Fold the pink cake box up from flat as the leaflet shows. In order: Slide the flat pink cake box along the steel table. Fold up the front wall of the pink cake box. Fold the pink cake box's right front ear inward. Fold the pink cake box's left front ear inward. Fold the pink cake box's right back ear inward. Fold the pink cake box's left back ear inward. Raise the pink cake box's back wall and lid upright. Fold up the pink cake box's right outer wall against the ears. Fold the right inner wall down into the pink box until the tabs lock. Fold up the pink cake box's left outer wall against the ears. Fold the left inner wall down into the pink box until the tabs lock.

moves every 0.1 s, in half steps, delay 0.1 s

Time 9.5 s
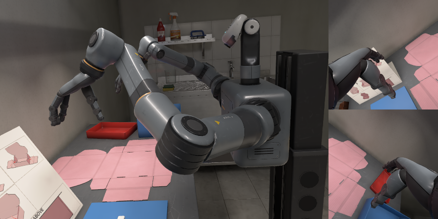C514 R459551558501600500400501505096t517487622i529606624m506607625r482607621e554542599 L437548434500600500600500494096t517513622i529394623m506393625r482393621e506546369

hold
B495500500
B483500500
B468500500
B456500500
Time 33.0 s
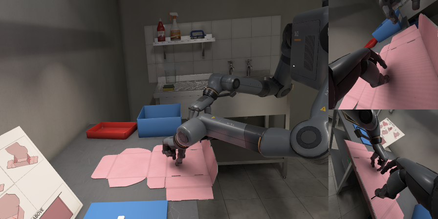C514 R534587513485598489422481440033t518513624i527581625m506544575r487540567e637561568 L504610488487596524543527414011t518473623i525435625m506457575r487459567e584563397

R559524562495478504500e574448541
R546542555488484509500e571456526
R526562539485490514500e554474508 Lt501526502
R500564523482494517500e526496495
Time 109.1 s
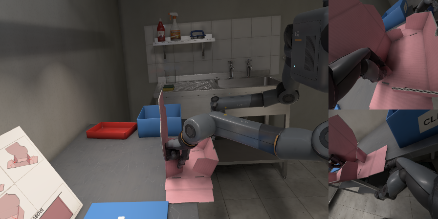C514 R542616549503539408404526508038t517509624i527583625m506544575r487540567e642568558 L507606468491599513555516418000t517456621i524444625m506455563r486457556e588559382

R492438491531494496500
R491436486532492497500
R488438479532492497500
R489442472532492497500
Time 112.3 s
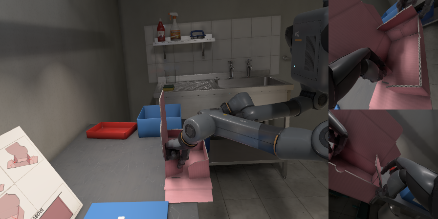C514 R531594516451587501414452515031t516515624i527580625m506544569r487540561e660571536 L507606468491599513555516418000t517455621i524444625m506455563r486457557e588559382

R489518502499506484500i500499500m500499500r500501500 L500536500
R487524500500502477500t501501500m500500502r500500502 L500536500
R486528499499498472500i500499500m500500503r500500503
R484532498500496470500m500500503e454508525
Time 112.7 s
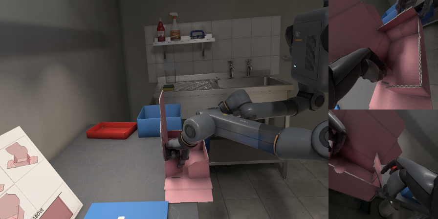C514 R530594516460591502410460518032t517514624i527583625m506544569r487541561e657572536 L507606468491599513555516418000t517455621i524444625m506455563r486457557e588559382

R485536496499496472500t501500500r500500502
R488532499498496479500i500497500m500500502r500500502
hold
Rt500501500
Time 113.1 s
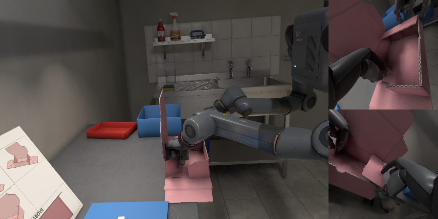C514 R530595516470595500406470516033t517513624i527583624m506544572r487541564e650573540 L507606468491599513555516418000t517455621i524444625m506455563r486457557e587559382

Rm500500501
R492530501501498488500
R494530505502488484500t500499500i500499501m500500501r500499501
R496528509502476481500t500496500i500502501m500500502r500499502
R494526511500470480500t500493500i500502501
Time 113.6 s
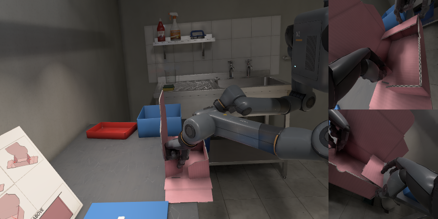C514 R530595516472596500405472513034t516513624i527583624m506544573r487541565e649572542 L507606468491599513555516418000t517455621i524444625m506455563r486457557e587559382

R492526511502468481500i500501500
R489526512503468482500
R487524510504468485500
R485524506501468488500
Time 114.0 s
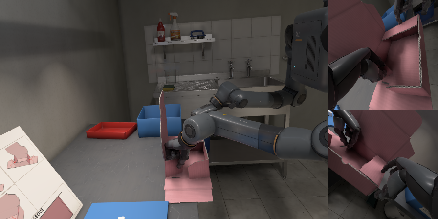C514 R530595518478598496403478490042t516507624i527587624m506544575r487540567e646569554 L507606468491599513555516418000t517455621i524444625m506455563r486457557e587559382

R482524504500468490500i500499501
R478524499502468491500
R478524493502470494500i500499501
R477528488505476486500
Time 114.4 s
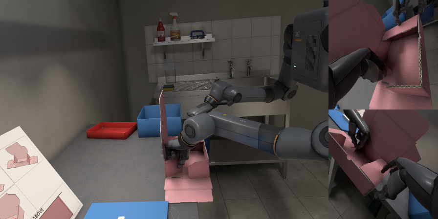C514 R528595518481598491407479468042t516506624i527586625m506544575r487540567e640564565 L507606468491599513555516418000t517455621i524444625m506455563r486457557e587559382

R479532484508482479500
R481530488514484475500
R485528494516486472500i500497500
R488524499517488470500t501506500i500493500m500500499
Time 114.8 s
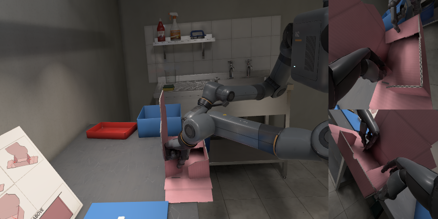C514 R525599515491600495412490453043t516506624i527588625m506544575r487540567e629561569 L507606468491599514555516418000t517455621i524444625m506455563r486457557e588559382

R490522500518490473500t502516499i499484499m500500497r500500497
R492516501512494484500t502525498i498475497
Rt502517499i499483498m500500497r500500497
Rt502516498i499488498m500500497r500500497
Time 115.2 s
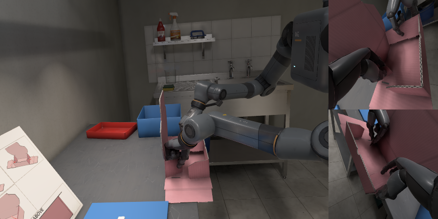C514 R525602514507600507416510447031t515512623i526577625m506544572r487540564e618559569 L507606468491599514555516418000t517455621i524444625m506455563r486457557e588559382

R491504498500500497500t503510499i500497500m500500497r500500497
Rt502506499i500501500m500500497r500500497
Rt502503500i500503501m500500497r500500497
R493504500500500500500t502505500i500502500m500500497r500501498 Lt504476488i498531483
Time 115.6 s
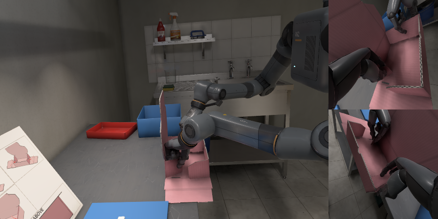C514 R526602515508599507416511447024t515516623i526570624m506544569r487540561e618558570 L507606468491599514555516418000t517455621i524444625m506455563r486457557e588559382

R499504504504492495500t503516498i499490498m500500499 Lt504473486i497533480
R504506508509482492500t504529493i498477493m500501499r500502500 Li497534480
R500506507510474493500t505531491i498472490m500501499r500501499
R493504502509470492500t505530490i498476491m500501498
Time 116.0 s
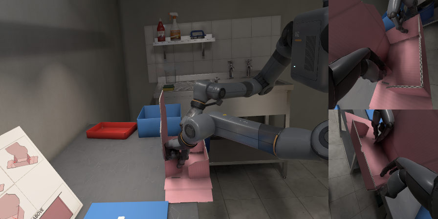C514 R527602516510599511421515441015t515524623i525566623m506544567r487541559e616557571 L507606468491599514555516418000t517455621i524444625m506455563r486457557e588559382

R490504497509468492500t505529489i498482492m500500498r500501498
R486506492509468492500t505527490i499486495m500500498
R486508492510466493500t505528489i499485494
R484510491510464493500t505529488i499484493
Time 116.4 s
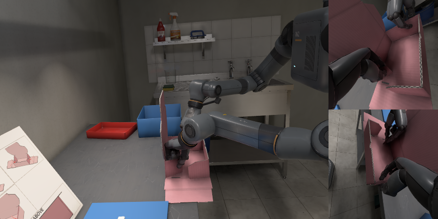C514 R527602517511597521437523426000t515533621i524553620m506545564r487542556e610553572 L507606468491599513555516418000t516455621i524444625m506455563r486457557e588559382

R483510492509464494500t506533486i499484492 L500528500
R483512492511466496500 L502518501
R486512492511466496500t505534485i499485493 L500508503
R488512493511468496500t505532486i498483490 L500500503
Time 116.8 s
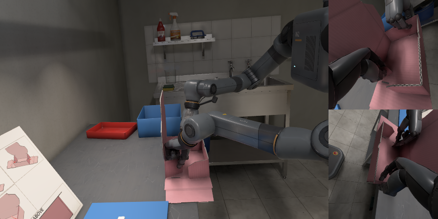C514 R526603516507595532459532415000t516531622i524550620m506545564r486543557e603550572 L507606468492599513555515418000t516456621i524444625m506455563r486457557e587559382

R492512494507478498500 L501500506
hold
hold
R497510498501502498500
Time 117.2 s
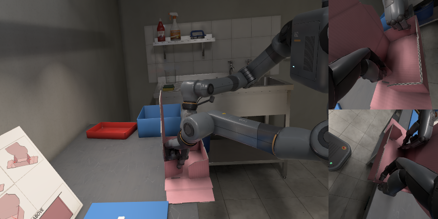C514 R525603516502593537473536411000t516531622i524550620m506545564r486543557e600548571 L507606467493599512556514418000t516456622i524445625m506455563r486457557e587558381

Lt506471485
L502500507
R497510498
hold
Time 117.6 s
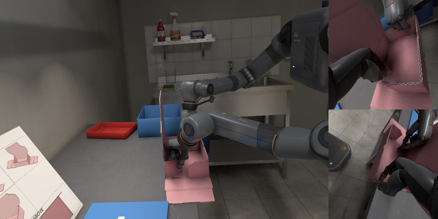C514 R525603516503593537472536411000t516531622i524550620m506545564r486543557e600548571 L507606467493599512556514418000t516456622i524445625m506455563r486457557e587558381

hold
R497510498502502501500
hold
R497510500
hold
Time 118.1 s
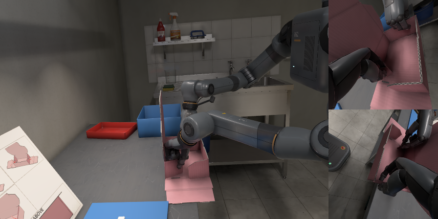C514 R525603516502593537471536411000t516531622i524550620m506545564r486543557e600548571 L507606467493599512556514418000t516456622i524445625m506455563r486457557e587558381

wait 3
R497508500503502500500
hold
R496508502
hold
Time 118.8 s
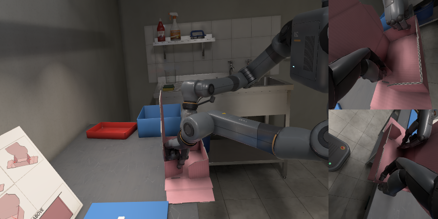C514 R524603516503593537471536411000t516531622i524550620m506545564r486543557e600548572 L507606467493599512556514418000t516456622i524445625m506455563r486457557e587558381

hold
R498508503500502500500
hold
hold
R497508500503500500500
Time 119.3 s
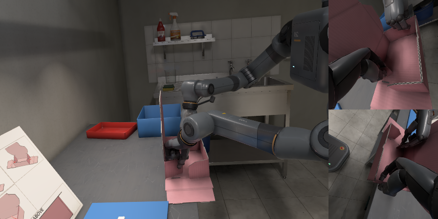C514 R524603516503593536470535411000t516531622i524550620m506545564r486543557e601548572 L507606467493599512556514418000t516456622i524445625m506455563r486457557e587558381

hold
Rt505530488i499484491 Lt505473486i497530483
R498506503494502501500t504526491i499487494 Lt505477489i498527486
R501502506486504502500t504523492i499490495 Lt504479491i498524488
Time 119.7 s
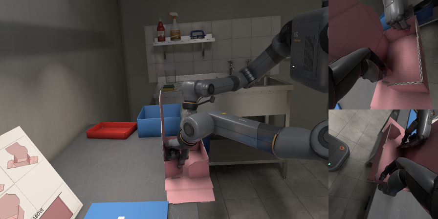C514 R524603516503593536470535411000t516531622i524550620m506545564r486543557e601548572 L507606467493599512556514418000t516456622i524445625m506455563r486457557e587558381

R500500507482504501500t503521493i499492496 Lt504481492i498522489
R501500506480502503500t503518495i499492497 Lt503482492i498521490
R500506507475502504500t503517495 Lt503483493i498520491
R501512508468502503500t503515496i499492497 Lt503484493i499519491
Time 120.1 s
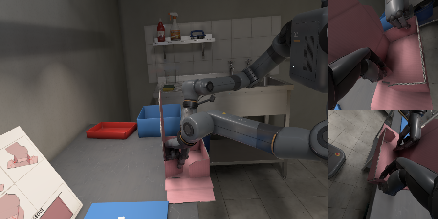C514 R525602517501598522467521408000t516533623i524552621m506545564r486543557e605549574 L507606467493599512556514418000t516457622i524444625m506455563r486457557e587558381

R501520508462504504500 Lt503485494i499519492
R502528511463504502500t503514496i500493497 L501504506i499518492
R501534508477502500500 L501510506
R501538506t503514496i500495498 L501516506
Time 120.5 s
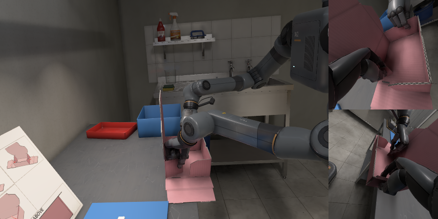C514 R525603517499600496466496406000t515533623i524552621m506545563r486543557e612551576 L507605467493599512555514418000t517457622i524444625m506455563r486457557e587558381

R502542504 Lt502486494
R504544505 L498514506
R502544507
hold
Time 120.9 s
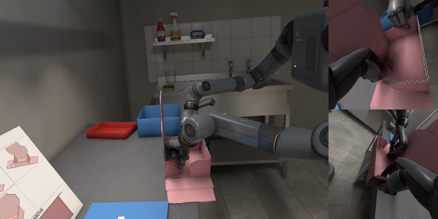C514 R524604517497600496466495406000t515532623i524551621m506546562r486543557e613551576 L507606467492599512555515418000t516457622i524444625m506455563r486457557e587558382

Ri500496498
hold
hold
hold
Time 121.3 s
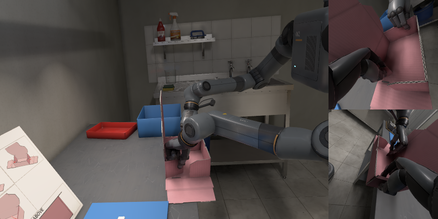C514 R524604517497600496466495406000t515532623i524551621m506546562r486543556e613551576 L507606467492599512555515418000t516457622i524444625m506455563r486457557e587558382

hold
R502520507t503512497i500497499m500499501 L496510505t502489496i499514494
R504500508t501505499i500499500m500500501 L496506502t501496498i500505498
R502490507t500499500i500499500 L499502502t500501500i500499500
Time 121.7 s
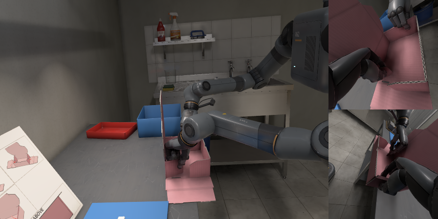C514 R525604517498600496466496406000t514533623i524552621m506547563r486543557e613551576 L507606467493599513555514418000t517457622i524444625m506455563r486457557e587558382

R502480504t500498500i500500499 L504496501i500499500
R500450500t500497500i500501499 L513482500t499502500i500499500
R498422496499502502500t501498500i500502500 L516466499t500502500i500498500
R492412487495504506500t501495500i500507501m500499502r500499502 L516444499t500506500i500495499m500500501r500500501
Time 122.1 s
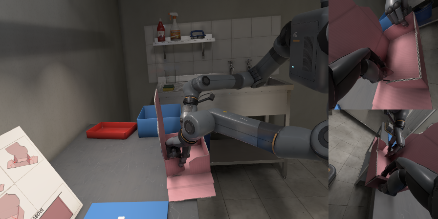C514 R525596518499600495465495406004t514529623i524553621m506546563r486543557e613549578 L509603468493599512555514418000t516459622i524442625m506455563r486457557e588558381

R484416475490508510500t502494500i501511503m500498506r500499505 L516428499t500513501i501491500m500501505r500501505
R469448452490510510500i501511503m500498507r500498506 L514426491t500518502i501487500m500502507r500503507
R453484430492510511500i501509502m500500506r500498506 L514432478t500516501i501489500m500501508r500502507
R448518423492510514500m500500506r500499505 L516444462m500500506r500501505
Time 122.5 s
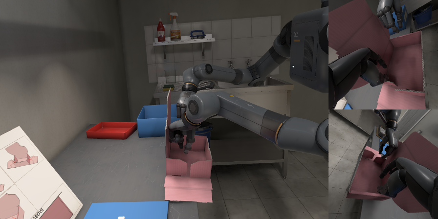C514 R520582510492599490460487409014t516524623i525565624m506544569r487541562e611548578 L512588466493599512555514418013t516473623i525431625m506457568r487459562e588555377

R452542427492512514500i500503501 L517456450502498497500m500499505r500500503
R465564444490512513500m500499504r500500502 L522470441512490491500t501502500
R476580462490510513500 L525484436521482486500m500500502r500500501
R485588474492510514500 L528494433523480482500
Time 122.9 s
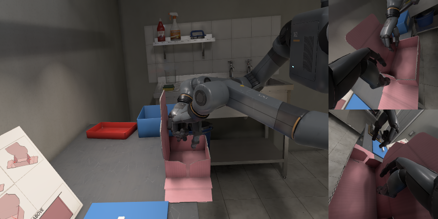C514 R510592495482597484455477414017t516523623i525569625m506544574r487540566e606555568 L516579455497598518560516422022t517480623i526427625m506456574r487459566e593551368

R489582482492512514500 L526502432523480482500
R493564490492512514500 L524508431523480482500
R496546495492510514500 L524514431523480482500
R500530500496506509500 L525520434523478482500e575496486
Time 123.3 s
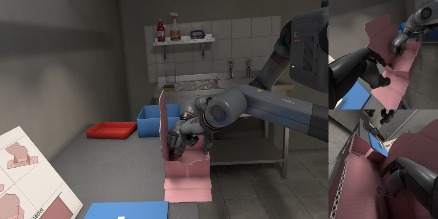C514 R507607491471594479451467419017t516523623i525569625m506544575r487540566e610562561 L523580441505593535574520435023t517480623i526427625m506456575r487459566e609548359

R504522505 L524524435523478482500
R505524506t501500501 L522530437525480484500
R505528506 L521536438523480482500
R504528505t501496502 L517542440523480482500
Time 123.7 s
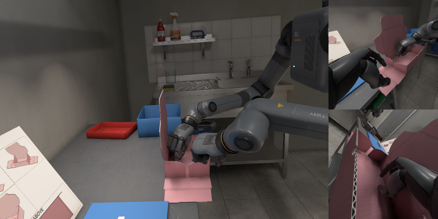C514 R507609492468592479450464421011t516528622i525569625m506544575r487540566e613563560 L529585427509584553585521452023t517480623i526427625m506456575r487459566e624547357

Rt501492502 L515546444523480482500
Rt502489503 L513550450524480481500
Rt502488503 L514556455524480481500
Rt502486503 L512562464523480482500
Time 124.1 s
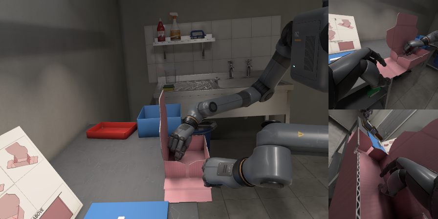C514 R508609493467592479450465421009t516531622i525569625m506544575r487540566e613563560 L533594416510572569594516470023t517480623i526427625m506456575r487459566e635548360

Rt502485503 L508566473523480482500
Rt502484503 L504572491523480482500
Rt502483503 L500574507523480482500
Rt502482503 L496568519522480481500
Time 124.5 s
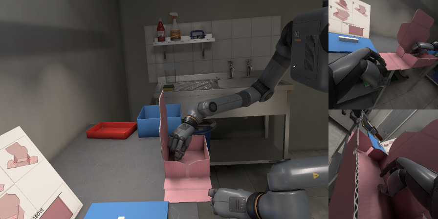C514 R507609493467592479450464421010t516529623i525569625m506544575r487540566e613563560 L536608412506557582599508487023t517480623i526427625m506456575r487459566e639555367

Rt503481502 L496560522522480481500
Rt503481502 L497546520523480482500
Rt503480502 L498532516520480483500
R503530502t503480502 L498516509513488490500
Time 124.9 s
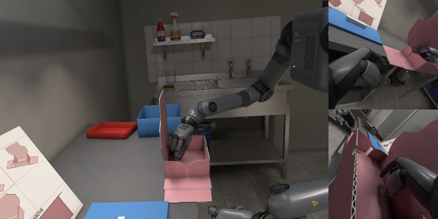C514 R507609492467592479450464421012t517527623i525569625m506544575r487540566e613563560 L535619416499541591600495503023t517480623i526427625m506456575r487459566e639561374

Rt503479502
L496502502
Rt503478501
Rt502478501
Rt502477501 L496500499
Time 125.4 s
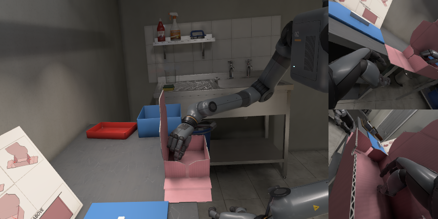C514 R507609492467592479451464421013t517526623i525569625m506544575r487540566e613563560 L535620417497537593599492506023t517480623i526427625m506456575r487459566e639562376

L492500511
Rt503477501 L486500535498504499500
Rt503476501 L483498550498508499500
L478498553500510500500
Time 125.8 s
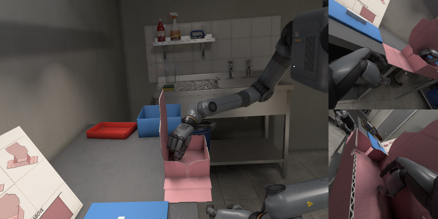C514 R507609492467592479451464421014t517525623i525569625m506544575r487540566e612563560 L534620421499538593600492504023t517480623i526427625m506456575r487459566e638563377

L483488540495512504500
L488466519486518509500
Rt502476502 L492452504481522516500e488476463
L494448505481522518500
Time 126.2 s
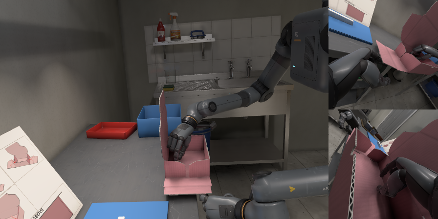C514 R507608492467592479451464421015t517525623i525569625m506544575r487540566e612563560 L532615428508544589600497493023t517480623i526427625m506456575r487459566e634562375

Rt502475501 L492448511480522520500
L491448518482522521500
L492450524483520522500
L494456528483520522500
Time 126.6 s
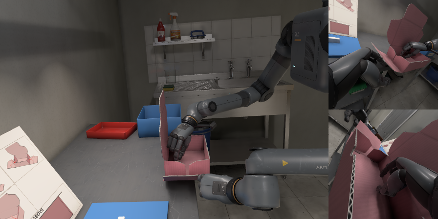C514 R507608492467592479451464421015t517524623i525569625m506544575r487540566e612563560 L531604430514558580597510476023t517480623i526427625m506456575r487459566e631558368

Rt502475501 L495460534483520522500
L494462538483522520500
L492468541483522520500
L492474544482522521500
